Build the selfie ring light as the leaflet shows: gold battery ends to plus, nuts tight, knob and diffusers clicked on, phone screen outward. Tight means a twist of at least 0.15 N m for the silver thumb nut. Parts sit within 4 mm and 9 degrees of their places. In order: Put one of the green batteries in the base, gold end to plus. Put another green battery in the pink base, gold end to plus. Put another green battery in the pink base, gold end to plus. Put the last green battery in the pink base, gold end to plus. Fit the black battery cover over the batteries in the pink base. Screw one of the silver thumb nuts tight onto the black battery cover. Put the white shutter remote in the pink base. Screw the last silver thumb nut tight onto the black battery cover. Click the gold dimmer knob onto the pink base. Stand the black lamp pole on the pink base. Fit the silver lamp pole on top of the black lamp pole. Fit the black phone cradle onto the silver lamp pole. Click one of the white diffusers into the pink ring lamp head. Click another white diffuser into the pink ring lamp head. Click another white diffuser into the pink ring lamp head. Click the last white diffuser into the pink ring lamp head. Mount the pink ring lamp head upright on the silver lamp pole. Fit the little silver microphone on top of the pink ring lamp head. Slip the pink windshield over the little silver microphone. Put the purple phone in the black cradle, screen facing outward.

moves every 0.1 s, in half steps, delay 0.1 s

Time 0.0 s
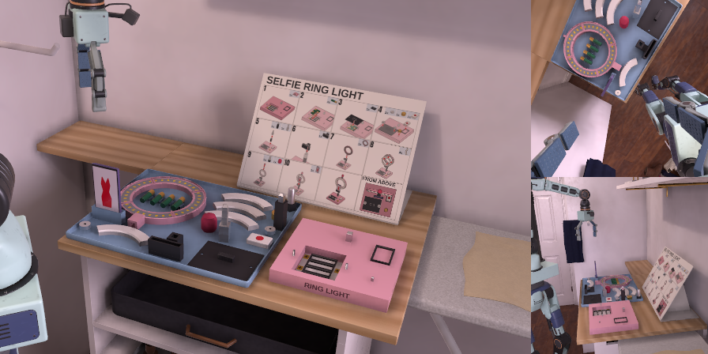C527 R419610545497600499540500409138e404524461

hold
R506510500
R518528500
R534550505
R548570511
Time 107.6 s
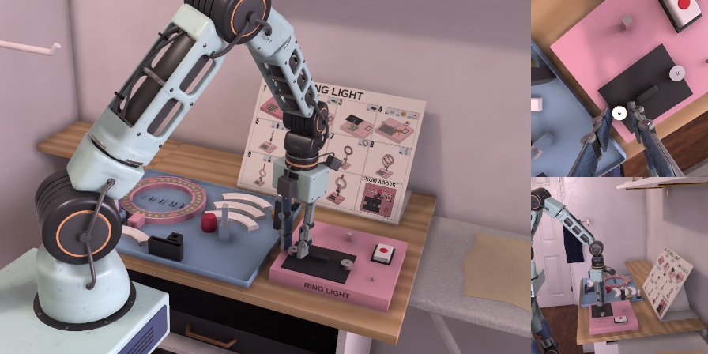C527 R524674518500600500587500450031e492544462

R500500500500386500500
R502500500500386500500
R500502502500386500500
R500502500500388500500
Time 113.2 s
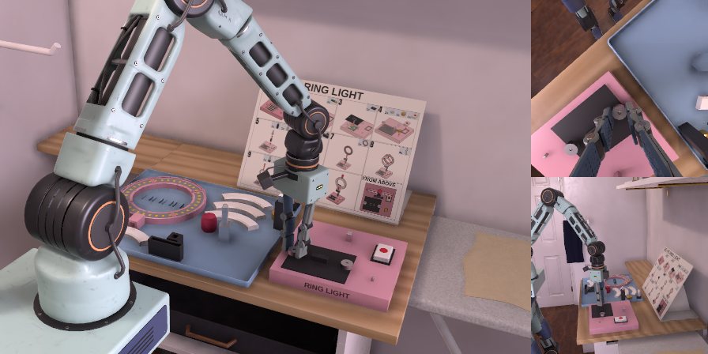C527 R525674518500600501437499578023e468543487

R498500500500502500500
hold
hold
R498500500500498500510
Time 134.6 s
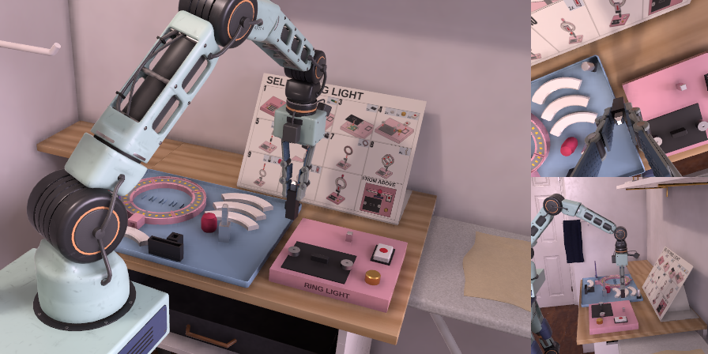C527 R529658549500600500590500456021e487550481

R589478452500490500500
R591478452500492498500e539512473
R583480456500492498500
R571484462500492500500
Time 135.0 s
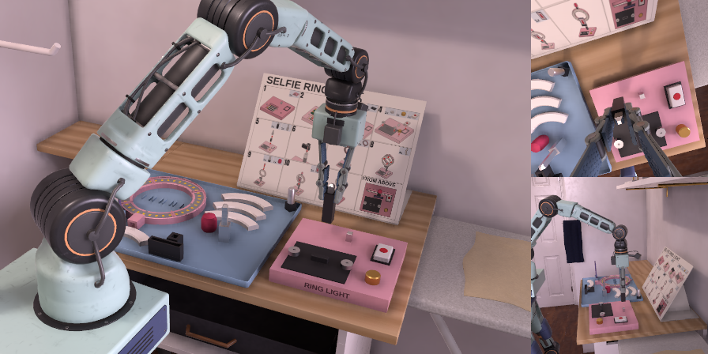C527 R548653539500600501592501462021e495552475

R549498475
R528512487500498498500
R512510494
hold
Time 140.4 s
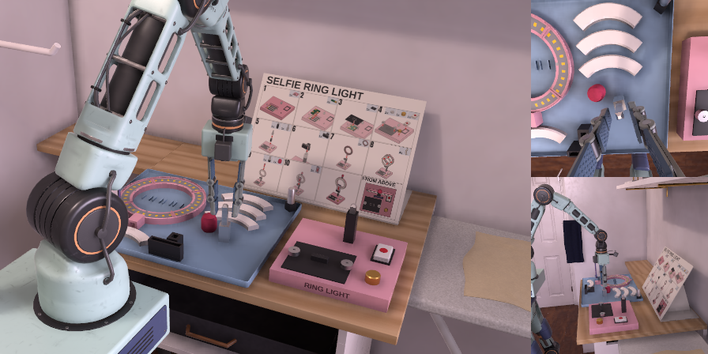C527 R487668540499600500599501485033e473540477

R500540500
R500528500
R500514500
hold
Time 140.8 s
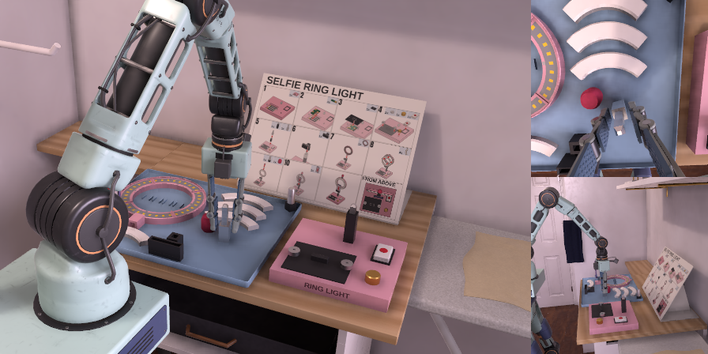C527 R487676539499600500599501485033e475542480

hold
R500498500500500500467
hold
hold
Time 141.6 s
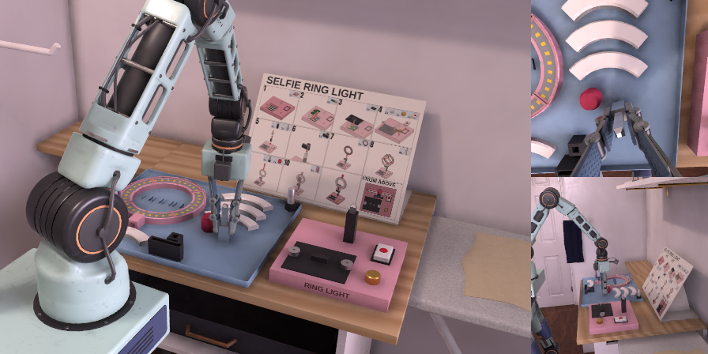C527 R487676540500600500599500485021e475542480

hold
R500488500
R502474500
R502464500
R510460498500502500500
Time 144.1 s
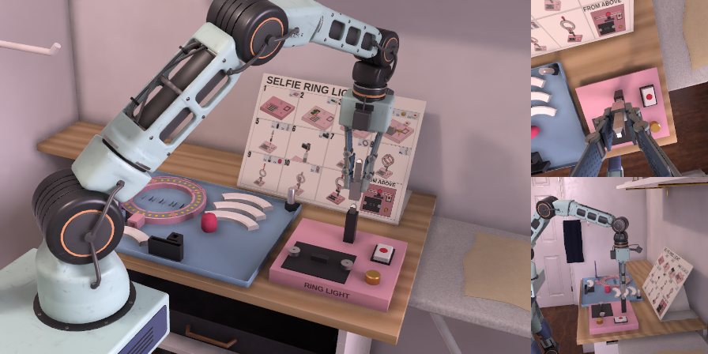C527 R555644535500600500594500465021e497553473

R500526500
R500528500
R500520500
R500518500
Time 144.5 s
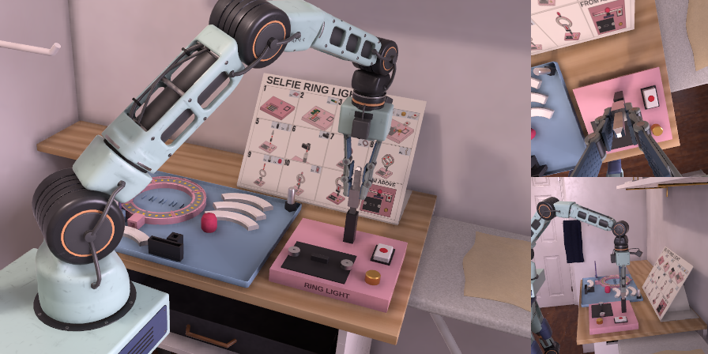C527 R555649535499600500594500465021e498554473

R502518500
R502516498
R500514498
R500508500
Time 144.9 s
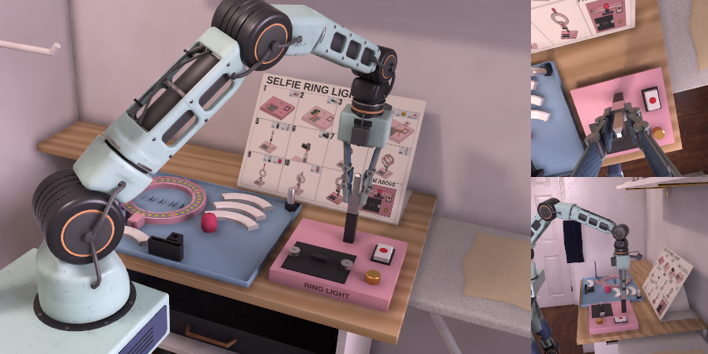C527 R555652535499600500594500465021e498555474

R500502500500502500500
hold
hold
R500502500500500500512
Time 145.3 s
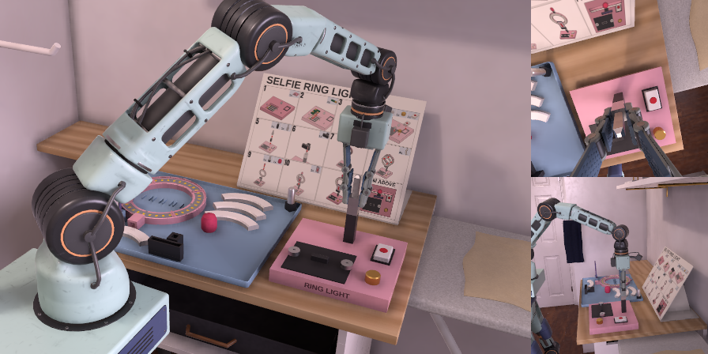C527 R555652535499600500593501464021e498555474

hold
hold
hold
hold
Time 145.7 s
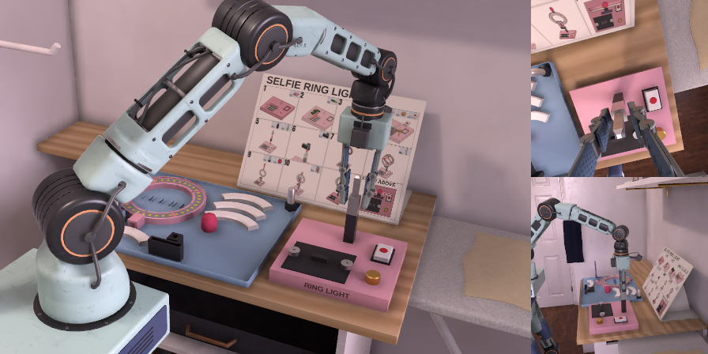C527 R555653535499600500593501464033e498555474

hold
R500480500
R500460500
R500444502
R500436500
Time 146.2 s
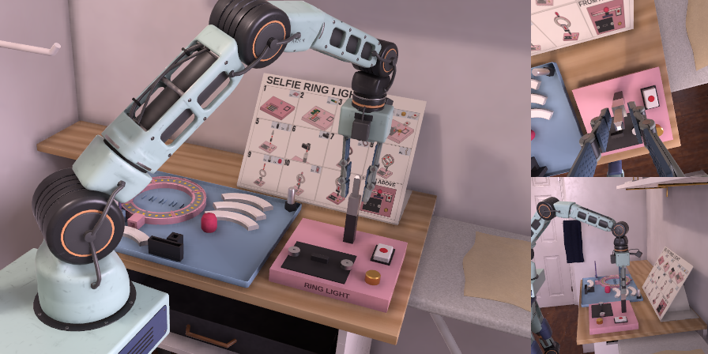C527 R555645535500600500593500464033e497553473

R500434500
R494436500500500500504
R464458499
R428482496
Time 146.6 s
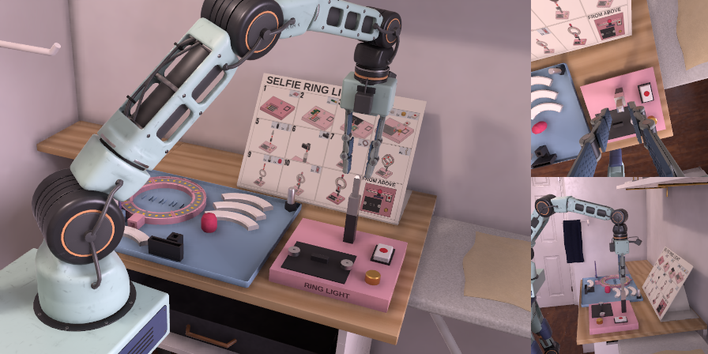C527 R552633535500600500593500464037e493549471

R406500494
R396510494
R392514496
R392514496
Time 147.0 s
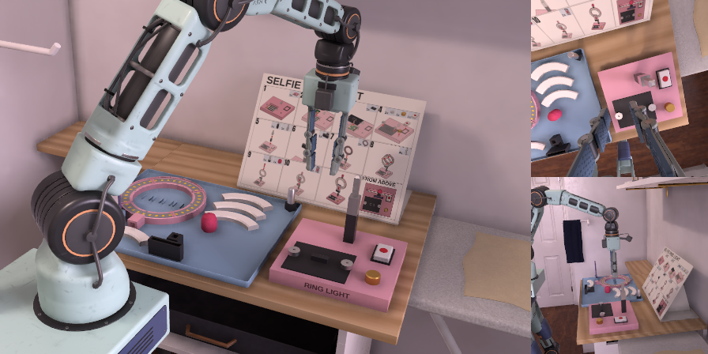C527 R530634534500600500593500464037e480538466

R394514494
R392514494
R394514496e456476479
R392514496
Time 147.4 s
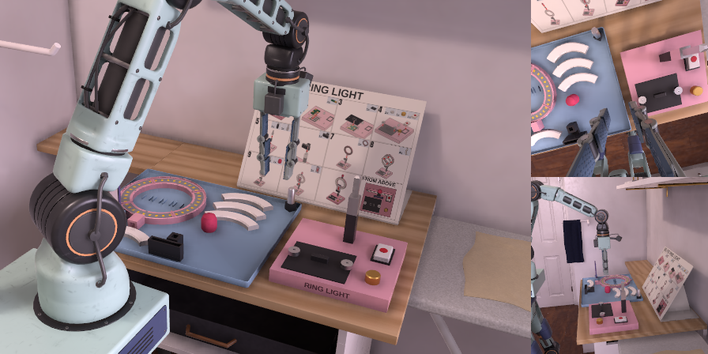C527 R507638533500600500593500464037e468532462

R394514494
R392514494
R394514496
R394516496
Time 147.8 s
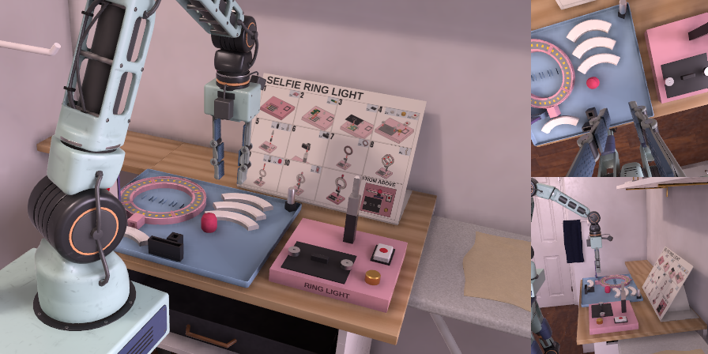C527 R484641531500600500593500464037e458528459

R398528496
R408546496
R430568496
R452586497
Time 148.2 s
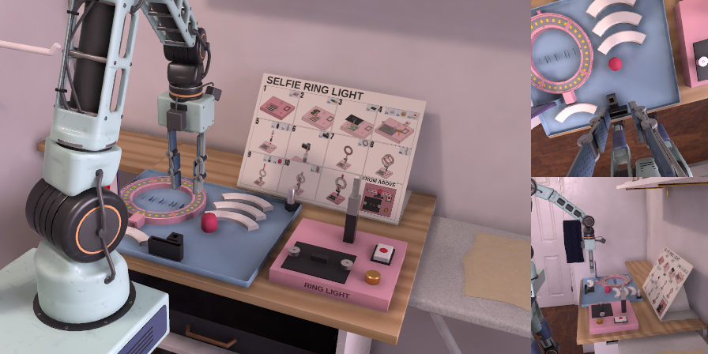C527 R464651530500600500593500464037e455528461

R476590497
R492584500
R498566500
R500542500
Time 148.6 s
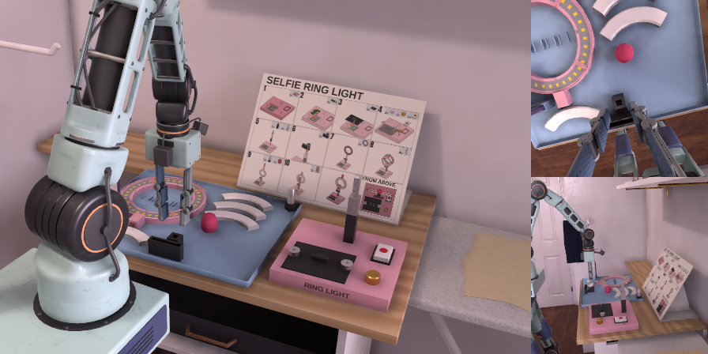C527 R461669530499600499593500464037e460533472

R500520500
hold
hold
R500512500
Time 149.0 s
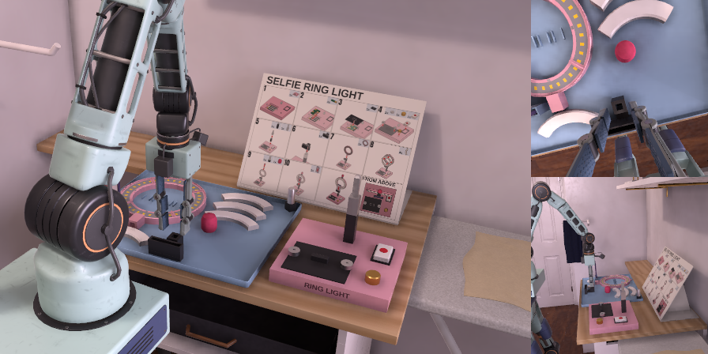C527 R461671530500600500593500464037e461534474

R500526500
R500534500
R500532500
R500526498
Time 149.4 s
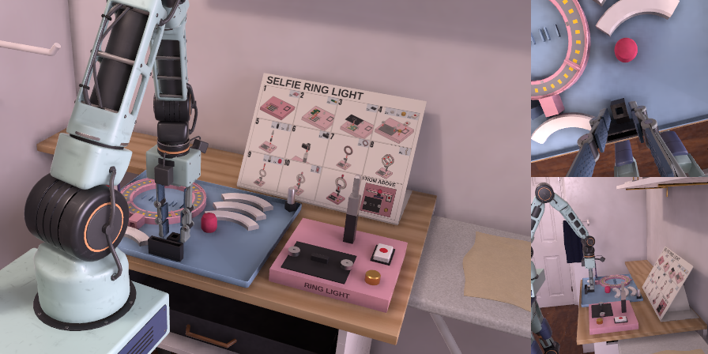C527 R461677530499600500593500464037e463536478

R500518500
hold
hold
hold
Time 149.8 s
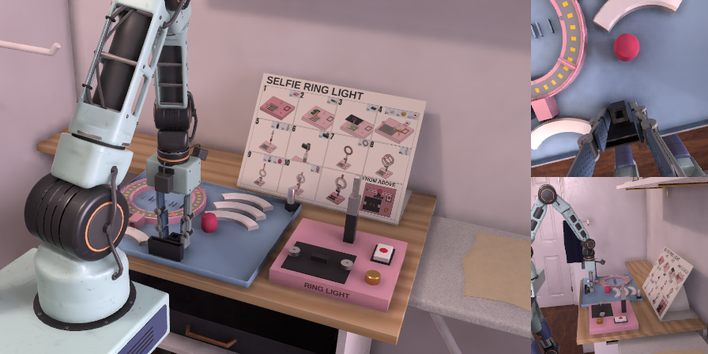C527 R461680530500600500593500464037e463537480

R500500500500500500463
hold
hold
hold
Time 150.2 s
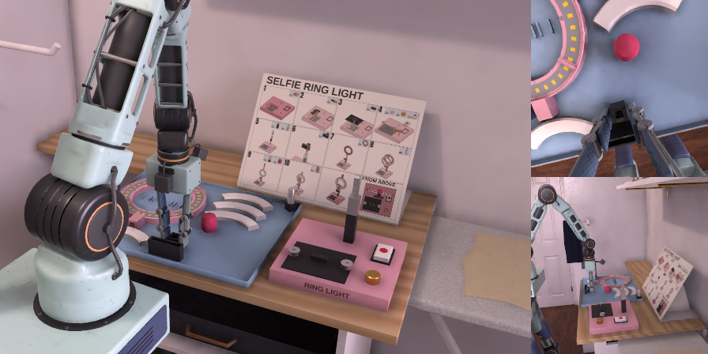C527 R461680530500600500593500464026e463537480

hold
hold
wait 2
R500488500
R500476500
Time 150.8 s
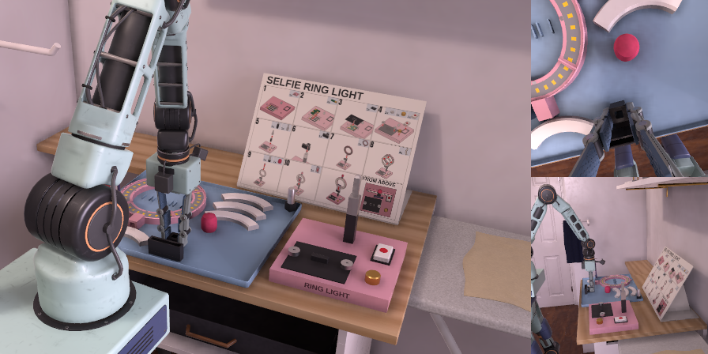C527 R461680530500600500593500464025e463537479

R500470500
R500470500
R502460500500500500500
R510448500e495482460
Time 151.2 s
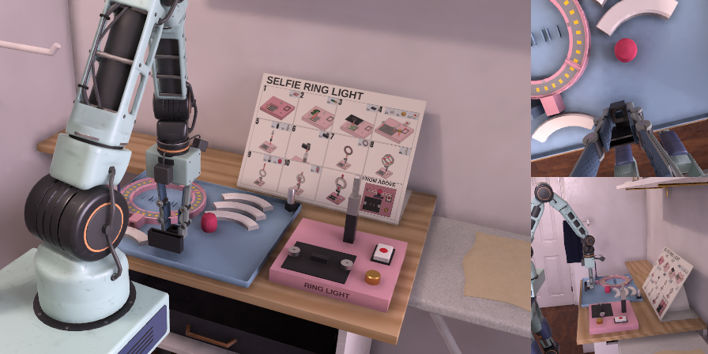C527 R461673530500600500593500464025e461534474

R538446501e505486462
R572452502e513490468
R590458504e521496476
R594460504
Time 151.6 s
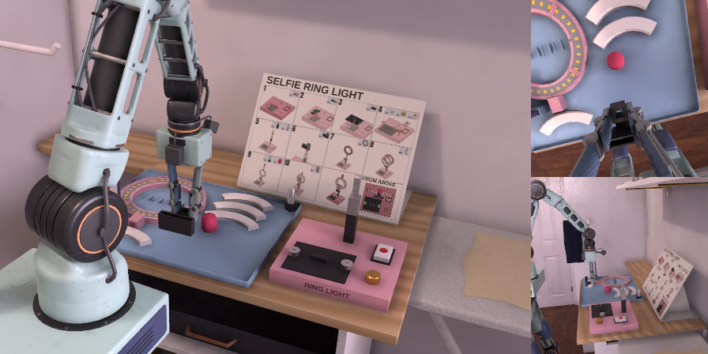C527 R472662530499600500593501464025e463531466

R594462504
R596462504
R598462504
R600460504
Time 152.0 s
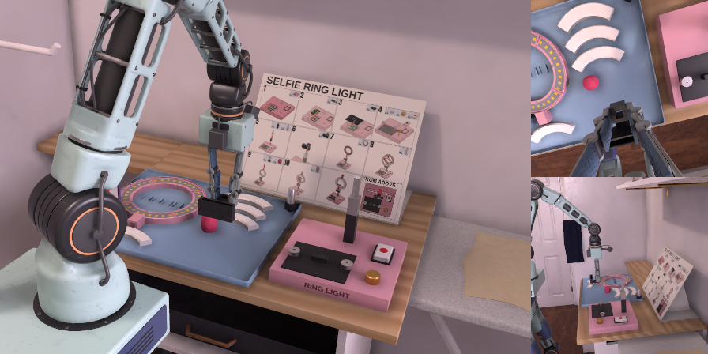C527 R492653531499600500593501464025e468532464

R598460504
R596462504
R596462506
R598460506
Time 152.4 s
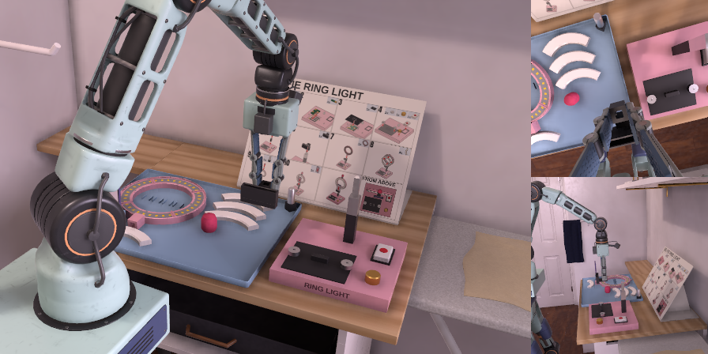C527 R514645532499600500593501464025e476535464

R596460504
R596460504
R594462504
R594464504e550536511
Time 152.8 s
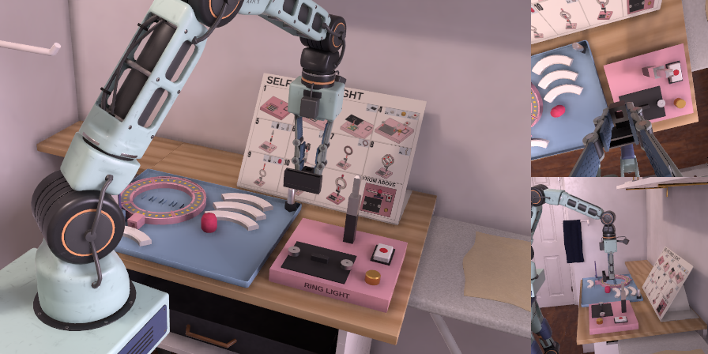C527 R535636533499600500593501464025e485541467

R588466504
R576472502
R550488503
R530504503
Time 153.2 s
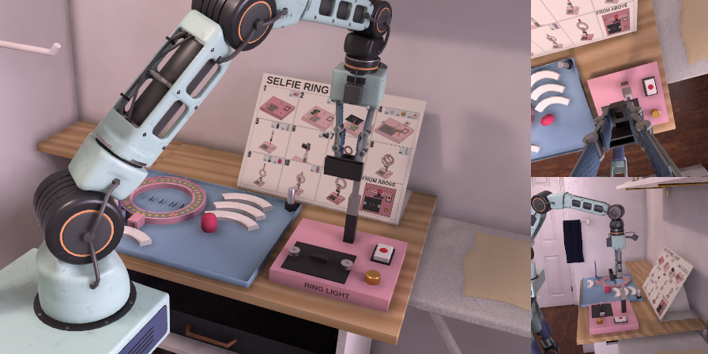C527 R552629534499600500593501464025e494549470

R514508502
R504504500
hold
hold
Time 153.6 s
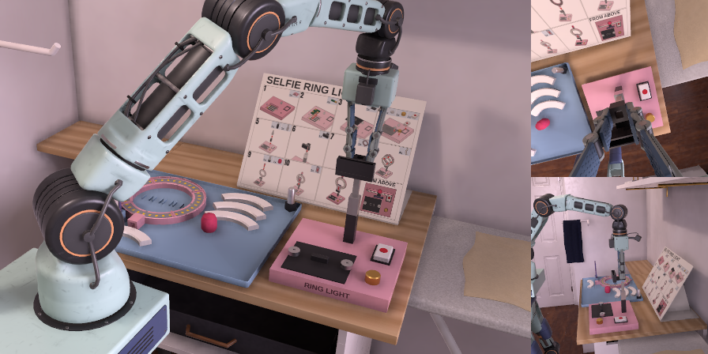C527 R555630534500600500593500464025e495550470

R500512500
R500526500
R500530500
R500526500
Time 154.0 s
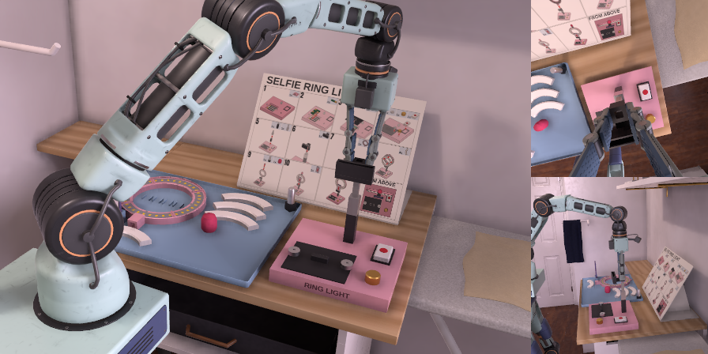C527 R555634534500600500593500464025e495550471

R500524500
R500524500
R500524500
R498524500
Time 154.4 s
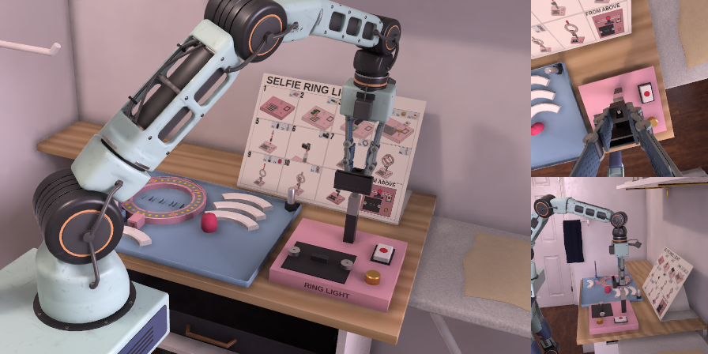C527 R555639534500600500593500464025e496551471

R500524500
R500522500
R500522500
R500518500
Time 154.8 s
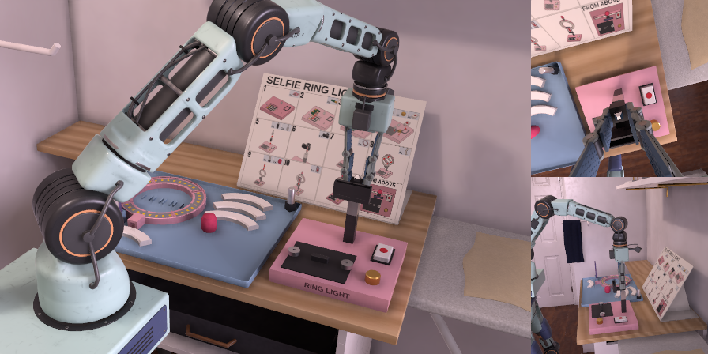C527 R555644534500600500593500464025e497552471

R500512500
hold
hold
R500502500500500500511
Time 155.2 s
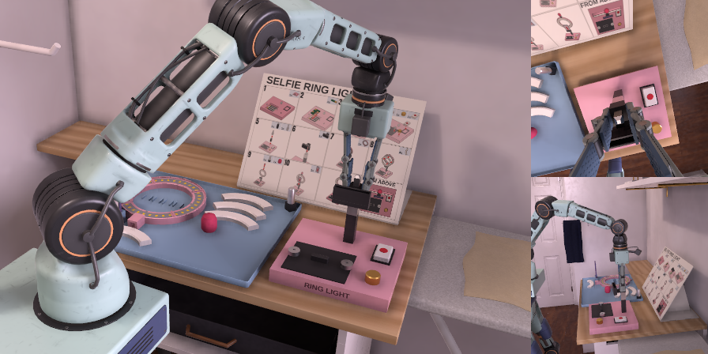C527 R555646534500600500593500464025e497553472

hold
hold
hold
hold
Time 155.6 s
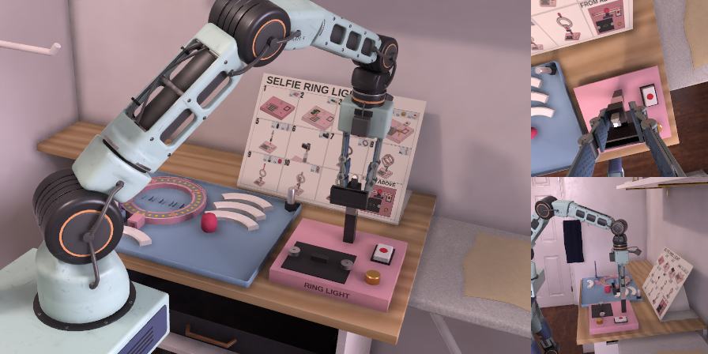C527 R555646534500600500593500464037e497553472

hold
hold
R500480500
R500460500
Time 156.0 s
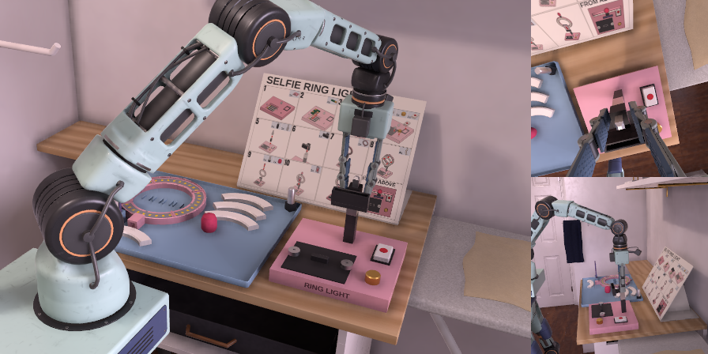C527 R555646534500600500593500464037e497552471

R500444500
R496442502500498500500
R474452501500490500500
R446472503498482502500
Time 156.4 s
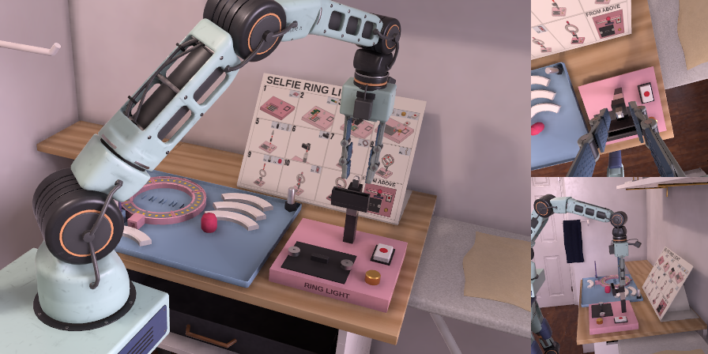C527 R554635534500600501594500466037e494549470

R420494502498474500500
R402510504500470500500
R396516502500468500500
R398518504500466502500e460468479
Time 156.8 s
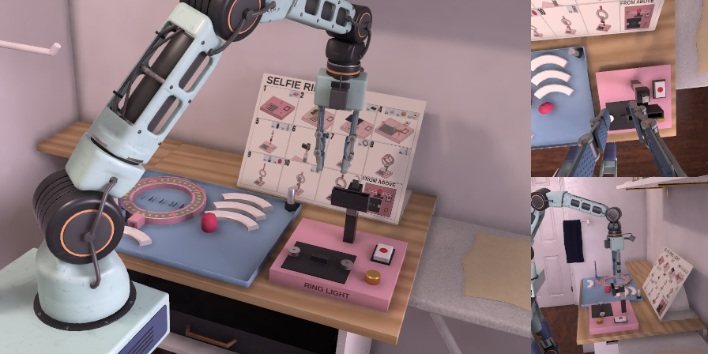C527 R536634535500600500599500485037e483540466

R396520504500466502500e464474481
R396518504500466502500
R396516504500466500500
R394518504500466500500
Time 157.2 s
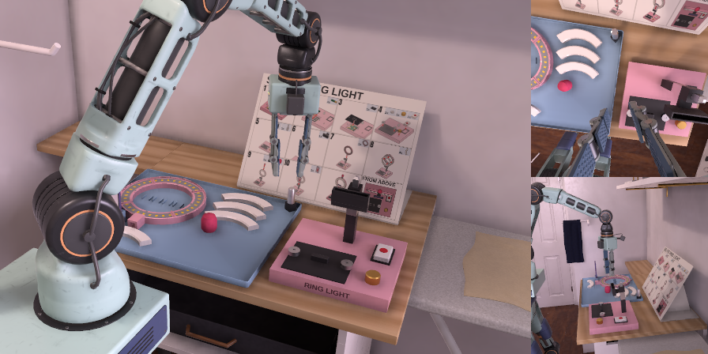C527 R513638536500600500599500510037e475534462

R396518504500468502500
R396518504500468502500
R396518504500466502500
R398518504500466502500
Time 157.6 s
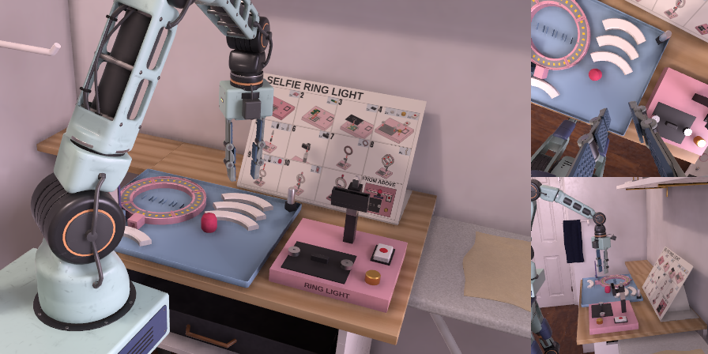C527 R490642536500600500594500535037e466531461

R396518504500468502500
R394518504500466500500
R396518504500466500500
R398520504500468502500
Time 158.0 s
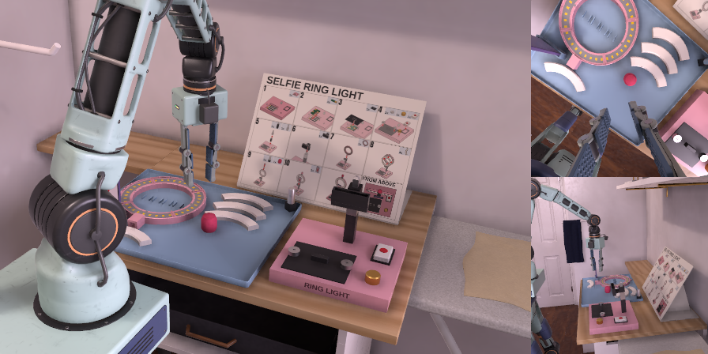C527 R468646537500600500582499558037e461530462

R400526502500468502500
R402536504500468502500e501510530
R416556504500474500500
R434574502500480502500
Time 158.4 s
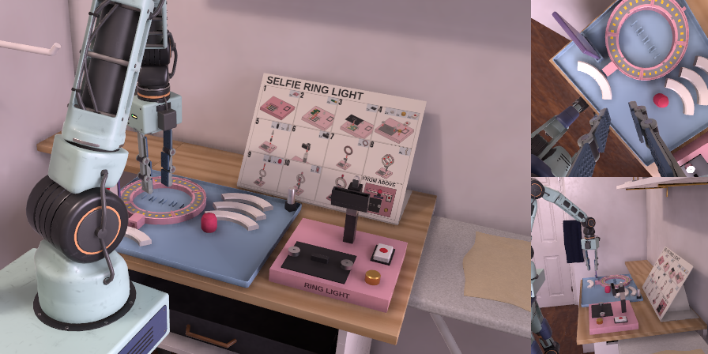C527 R446653538500600500566500575037e460532469

R460582501500488502500
R482578500500494502500
R494560500
R500540500502500500500
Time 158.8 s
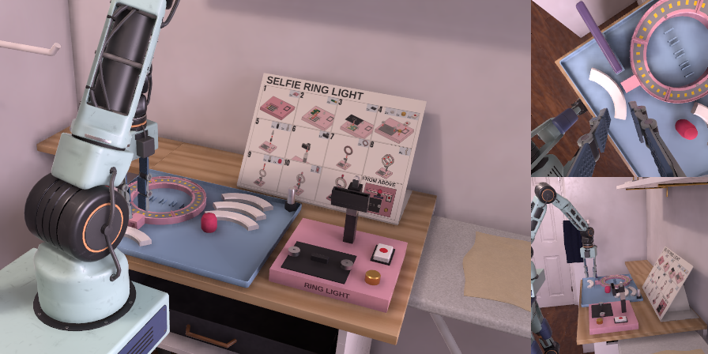C527 R439670538500600499560501580037e462538481

R500520500
hold
hold
hold
